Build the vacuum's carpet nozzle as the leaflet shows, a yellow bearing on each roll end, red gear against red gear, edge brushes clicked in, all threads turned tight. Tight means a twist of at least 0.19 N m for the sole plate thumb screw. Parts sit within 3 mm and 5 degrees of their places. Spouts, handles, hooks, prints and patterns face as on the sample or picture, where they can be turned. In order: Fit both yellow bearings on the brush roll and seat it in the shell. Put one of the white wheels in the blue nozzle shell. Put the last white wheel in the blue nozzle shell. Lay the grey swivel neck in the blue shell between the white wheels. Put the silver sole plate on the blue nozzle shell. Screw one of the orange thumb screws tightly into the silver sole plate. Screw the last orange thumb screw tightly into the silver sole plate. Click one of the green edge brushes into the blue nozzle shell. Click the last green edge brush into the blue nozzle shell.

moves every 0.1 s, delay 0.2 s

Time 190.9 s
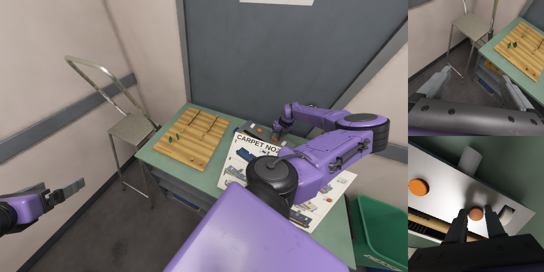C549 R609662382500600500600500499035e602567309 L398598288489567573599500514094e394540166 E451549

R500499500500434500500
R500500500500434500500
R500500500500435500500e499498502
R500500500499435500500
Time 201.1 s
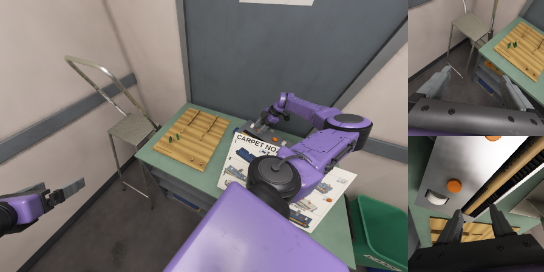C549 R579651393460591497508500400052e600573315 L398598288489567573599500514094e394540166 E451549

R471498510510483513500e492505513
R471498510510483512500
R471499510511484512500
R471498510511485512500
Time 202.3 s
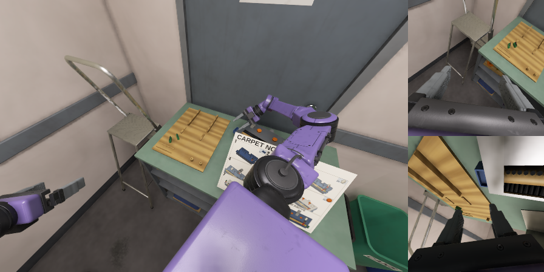C549 R550650401429570495554551433052e591580326 L398598288489567573599500514094e394540166 E451549

R478500497516483504500
R477500497516484504500
R477500497516484504500
R478501497516484504500
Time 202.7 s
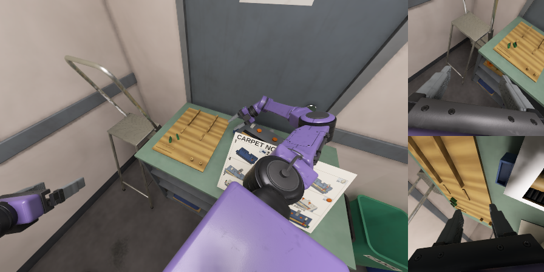C549 R542650400426567493563565457052e591580327 L398598288489567573599500514094e394540167 E451549

R478500497516484505500
R478500498517485505500
R478500498517485505500
R477500497517485504500
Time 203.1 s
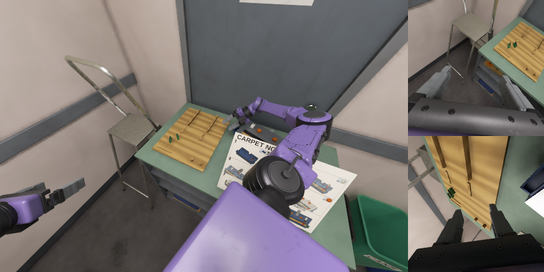C549 R533650399424565491565574484052e589581329 L398598288489567573599500514094e394540167 E451549

R477500497517485504500
R477500497517485505500
R478500497517485505500
R478500497517485505500
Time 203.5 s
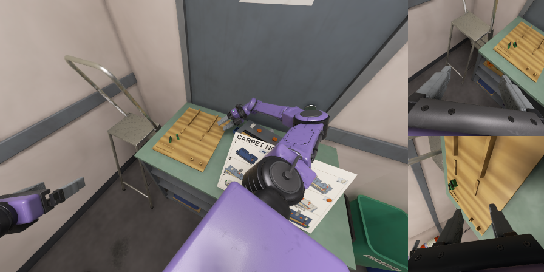C549 R525650399423563491561578513052e588581330 L398598288489567573599500514094e394540166 E451549

R478500498517486505500
R478500498517486505500
R478500497517486505500
R477500497518486505500
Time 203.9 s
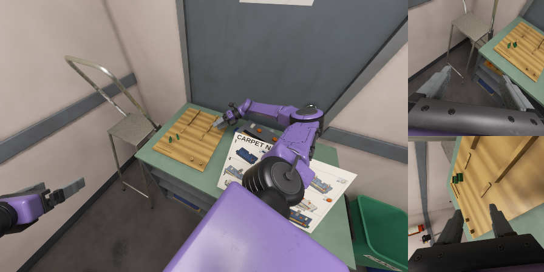C549 R517650398421560489552576540052e585581332 L398598288489567573599500514094e394540167 E451549

R475501497518486504500
R474502498517486503500
R470503498517486500500
R468505498517485498500
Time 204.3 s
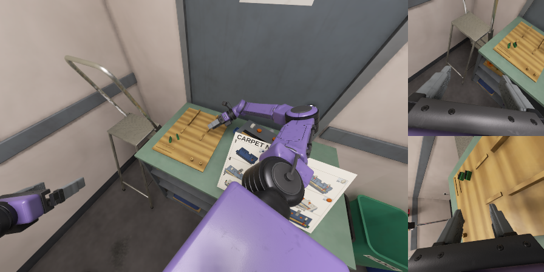C549 R509651397419558488538567564052e582580335 L398598288489567573599500514094e394540167 E451549

R464506498517485496500
R462507499516485494500
R461507499516485494500
R461507499516484494500e472496515
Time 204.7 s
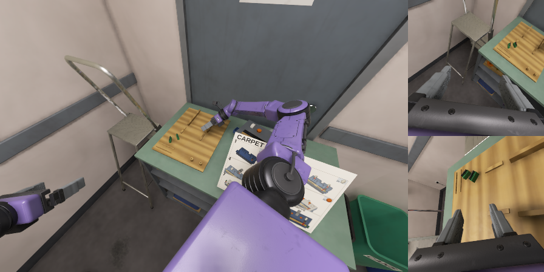C549 R497652396423562486525551583052e576578340 L398598288489567573599500514094e394540166 E451549

R462507499515484494500e470497514 Le500503499
R462507499515483494500e467497514
R462506499514483494500e464495514
R461507498514482494500e461496512
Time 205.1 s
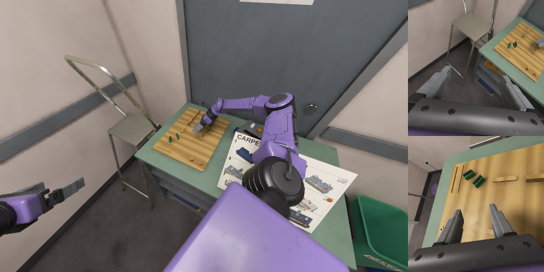C549 R484654396431570484510532594052e566575345 L398598288489567573599500514094e395540166 E451549

R461507499513482494500e459499511
R461507499513482494500e458500508
R464508499512482494500e458501506
R466509499511483495500e458502504
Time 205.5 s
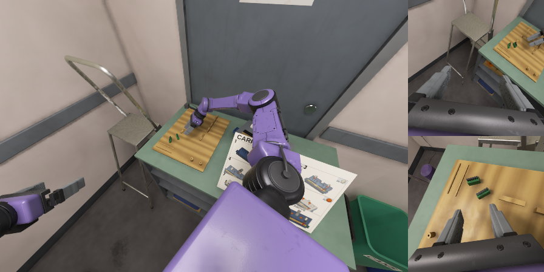C549 R469657396440578482490515598052e552575350 L398598288489567573599500514094e394541166 E451549

R472511499508486496500
R477511499506489497500
R486510499504493498500
R493508500
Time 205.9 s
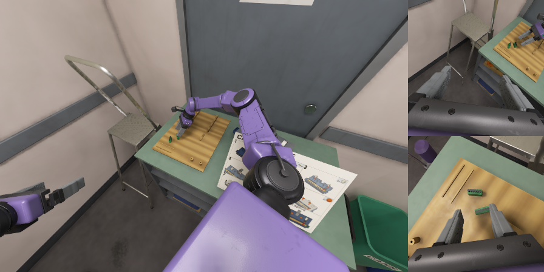C549 R457661395449584481470503595052e537576352 L398598288489567573599500514094e394541166 E451549

R498506500501499500500
hold
hold
hold
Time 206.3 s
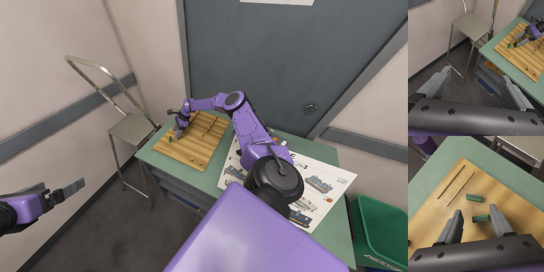C549 R453664395452586481464501593052e531578351 L398598288489567573599500514094e394541166 E451549

R501503501
R501507503500499500500
R502513504501499500500
R501516504
R501515503
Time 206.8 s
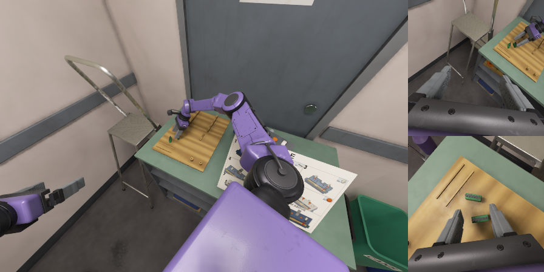C549 R453665395452586481464501593052e530579351 L398598288489567573599500514094e394541167 E451549

R500512501
hold
hold
hold
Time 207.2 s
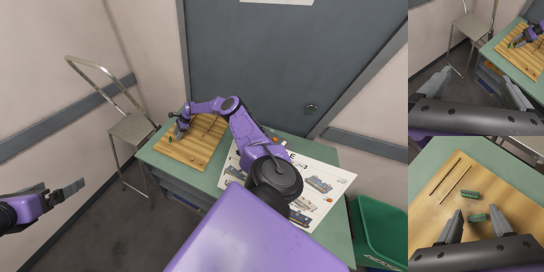C549 R454670396452586481463500593052e528583351 L398598288489567573599500514094e394541166 E451549

hold
hold
R500500500500500500460
R500500500500500500460
R500500500500500500463
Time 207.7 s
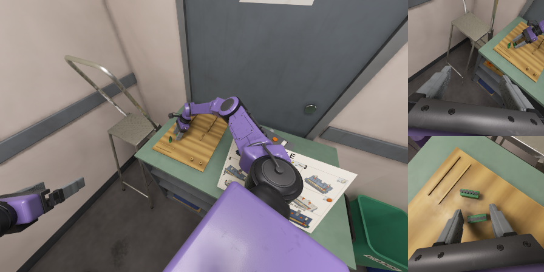C549 R454671396452586481463500593052e528583351 L398598288489567573599500514094e394541166 E451549

hold
R500498500
R500494500
R502488500499501500500
R505482500498502500500
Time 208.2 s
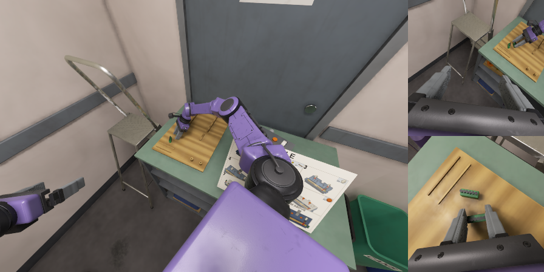C549 R454671397452586481463500593036e528583351 L398598288489567573599500514094e394541166 E451549

R511479501497504500500
R519479502494507500500
R529483503491510501500
R537488504488513501500
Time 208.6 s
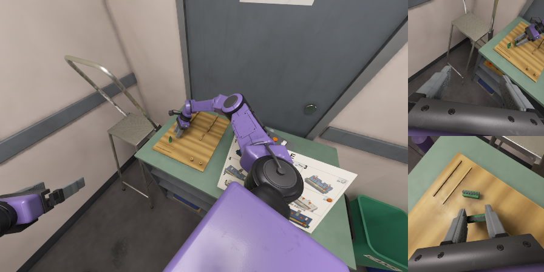C549 R455665397452586481465501594036e531580351 L398598288489567573599500514094e394541166 E451549

R543493504487515501500
R545495504485516500500
R546496505485517500500
R546495505484516500500
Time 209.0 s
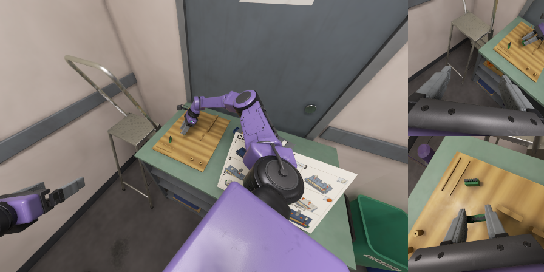C549 R467661398448582478480513597036e542577351 L398598288489567573599500514094e394541166 E451549

R546496505485516500500
R547497506486517500500
R547498508488518501500
R546499509490519502500
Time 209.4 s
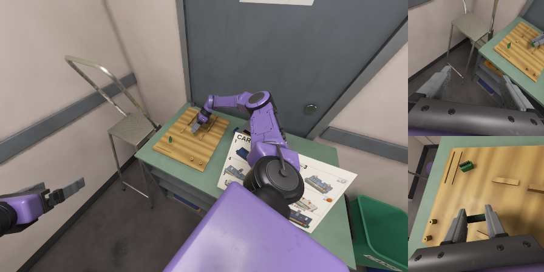C549 R484659400443578474500531595036e553577350 L398598288489567573599500514094e394541166 E451549

R546500511492519503500
R545501512493520503500
R545501513494520504500
R545501513494521505500
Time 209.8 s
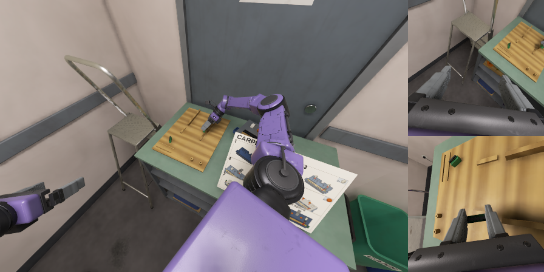C549 R500659403435573478520544588036e563578346 L398598288489567573599500514094e394541166 E451549

R545501512496519504500
R545500510498518502500
R543498507501514499500
R541496502504512495500
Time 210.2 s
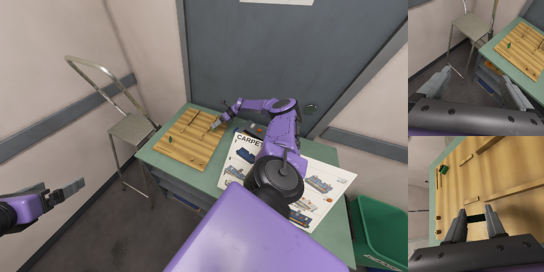C549 R517659407427568490539552576036e573580342 L398598288489567573599500514094e394541166 E451549

R539495499508509490500
R538494496511507486500
R538493495513505484500
R539492494514505483500
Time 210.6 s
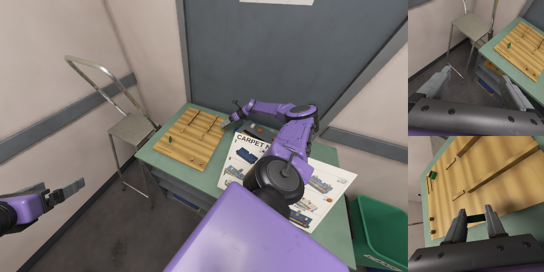C549 R532658409430572505553547571036e585580333 L398598288489567573599500514094e394541166 E451549

R538492494514504483500
R536493495513504484500
R532495496512504486500
R526498496510503488500
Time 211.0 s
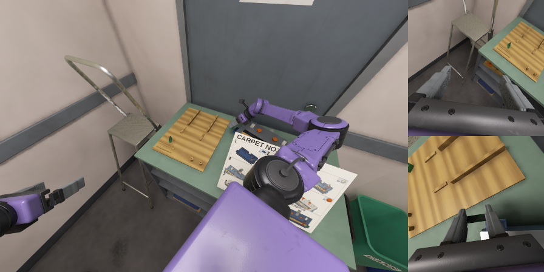C549 R546656407447582522565522573036e597580320 L398598288489567573599500514094e394541166 E451549

R519501497507502491500
R511504498504501495500
R506505499502501498500
hold
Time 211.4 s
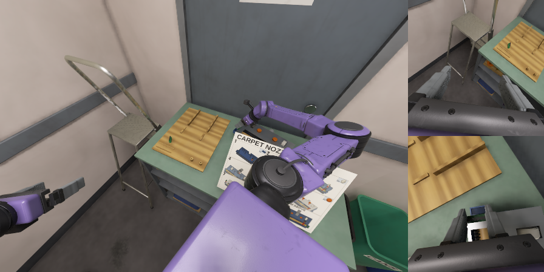C549 R556654406461585535570502572036e601577312 L398598288489567573599500514094e394541167 E451549

R501501500
hold
hold
R498501501
R496502503
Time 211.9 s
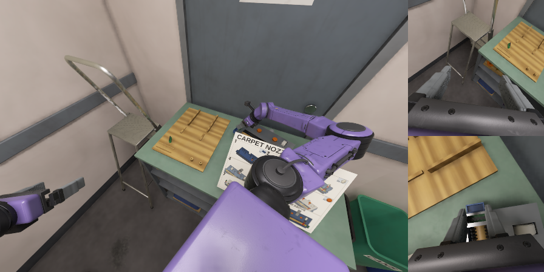C549 R558656405463585537570500571036e602577311 L398598288489567573599500514094e394541166 E451549

R493503505
R490504507
R489506507
R491508507
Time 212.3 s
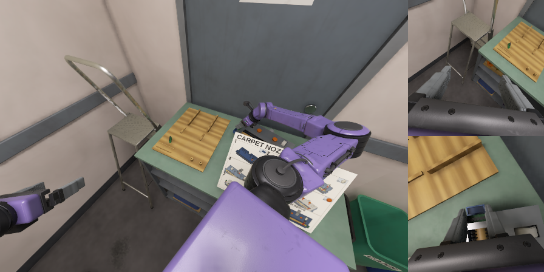C549 R556656406463586537570500571036e601578312 L398598288489567573599500514094e394541166 E451549

R494510505
R497511503e495499509
R499510500
R500508500
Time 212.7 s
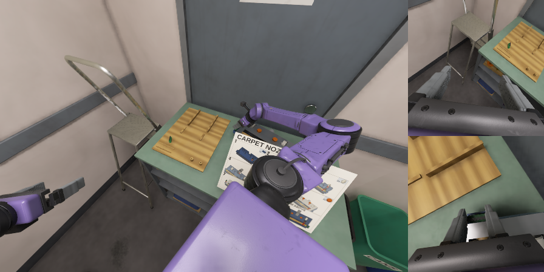C549 R553659409463586537570500571036e599578316 L398598288489567573599500514094e394541166 E451549

hold
hold
hold
R500501499
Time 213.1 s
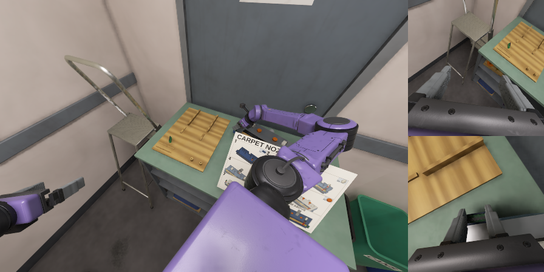C549 R553662409463585537570500571036e598578318 L398598288489567573599500514094e394541166 E451549

R500503499
R500506499
R500510500
R500514500
R500517500
R501519500
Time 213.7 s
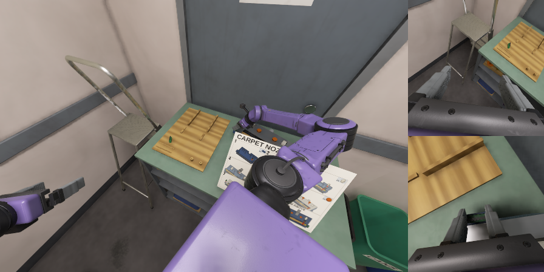C549 R553662410463585538570499571036e598578319 L398598288489567574599500514094e395541167 E451549

R501520500
hold
hold
hold
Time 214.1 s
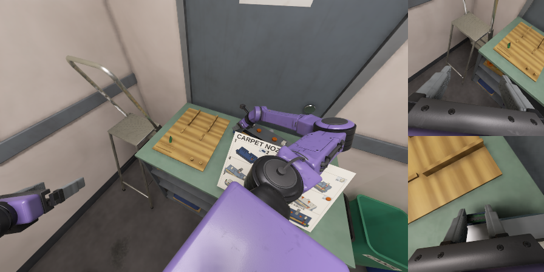C549 R553663411462584539570499571036e598579320 L398598288489567574599500514094e395541168 E451549

R501514500
R501508500
R501503500
R500500500
R500498500
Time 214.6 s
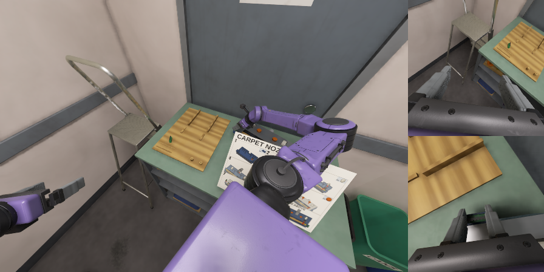C549 R553662410463585538570499571036e598579318 L398598288489567574599500514094e395541167 E451549

hold
hold
hold
hold
R500497499499500500516
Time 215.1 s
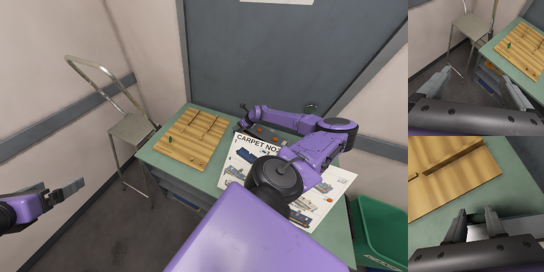C549 R553662409463585537570499571036e598578317 L398598288489567573599500514094e394541166 E451549

hold
hold
hold
R500499500
R500495500
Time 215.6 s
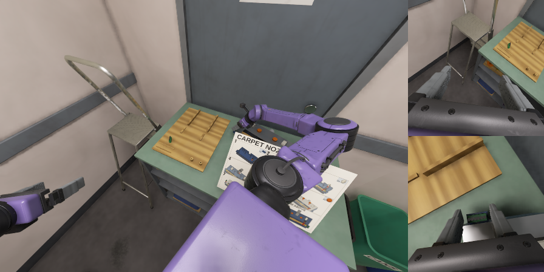C549 R553661409463586537571500571052e598578317 L398598288489567573599500514094e394541166 E451549

R498489500
R496483500500499501500
R488481499501498502500
R478483500502496504500
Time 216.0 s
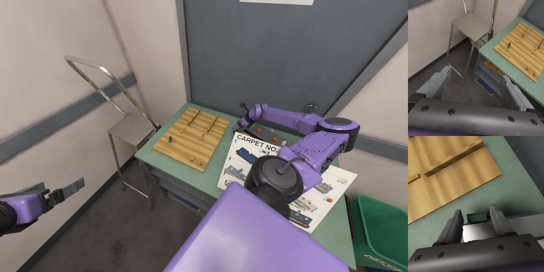C549 R553660409463586537570500571052e598578317 L398598288489567573599500514094e394541166 E451549

R464490500502493507500
R453499502503491509500
R443506502504489510500
R438511501504488510500
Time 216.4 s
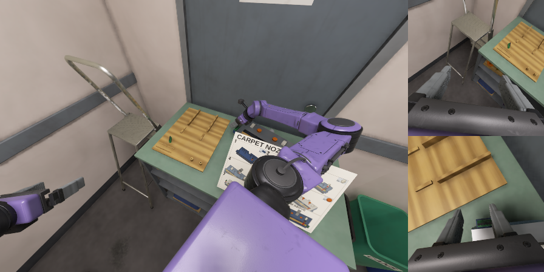C549 R546654409458583536567502574052e599578317 L398598288489567573599500514094e394541167 E451549

R435510500503487509500
R435508500501487506500
R435505499499486502500
R436503499497486499500
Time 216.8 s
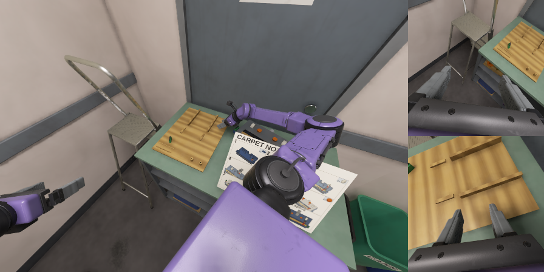C549 R525657409444576532555506583052e593581324 L398598288489567573599500514094e394541166 E451549

R436502497496486497500
R436501496496486497500
R437501492497486497500
R438501488499486497500
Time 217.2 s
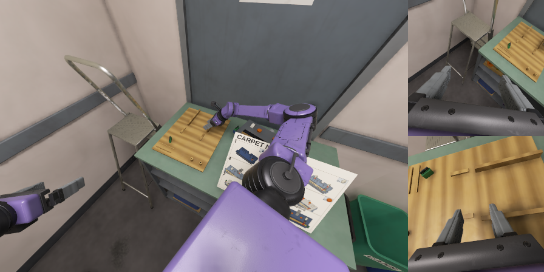C549 R501658409438576520540509591052e579579338 L398598288489567573599500514094e394541166 E451549

R439501483501486498500
R440501479503487498500
R441501476504488499500
R441501474504488499500
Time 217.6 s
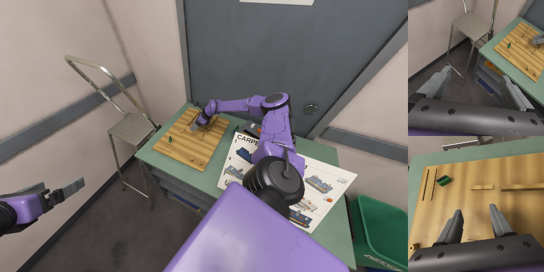C549 R479659406439579507524510597052e562576347 L398598288489567573599500514094e394541166 E451549

R444502474504489499500
R447504476504489499500
R456507480504491499500
R465509484503493500500
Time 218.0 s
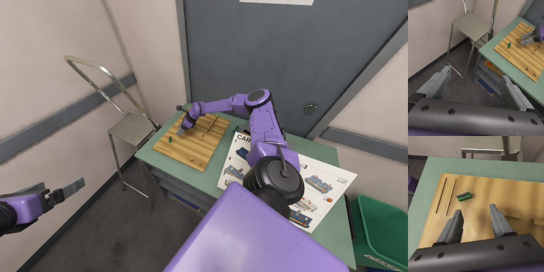C549 R457659397440580502509505599052e548575351 L398598288489567573599500514094e394541166 E451549

R477509490502495500500
R488509494
R496507498
hold
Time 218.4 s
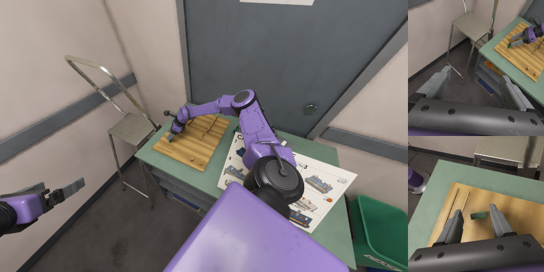C549 R444662391440580499499501600052e538577352 L398598288489567573599500514094e395541166 E451549

hold
hold
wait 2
R501503502
R501506503501499500500
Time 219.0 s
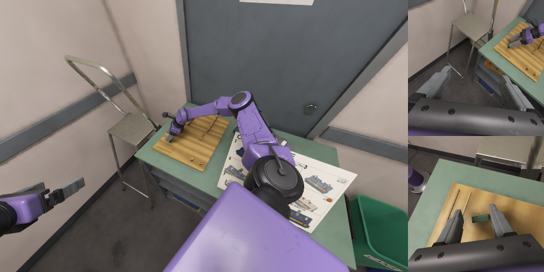C549 R442664390440580498498501600052e536578352 L398598288489567573599500514094e394541166 E451549

R501512504
R500514504
R500515503
R500511502
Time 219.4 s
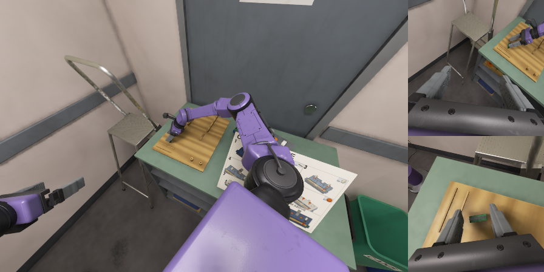C549 R443667391440580498497500600052e535580352 L398598288489567573599500514094e394541166 E451549

hold
hold
R500500500
hold
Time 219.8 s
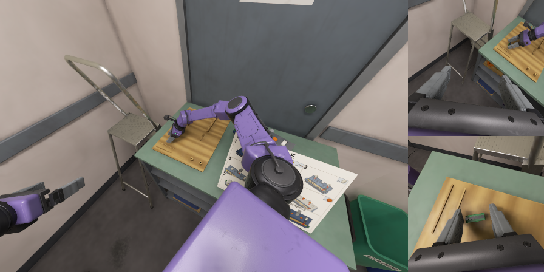C549 R443671392440580498497500600052e534583351 L398598288489567573599500514094e394541166 E451549

hold
R500500500500499500460
R500500500500499500460
R500500500500500500460
R500499500500500500490
R500497500500500500490
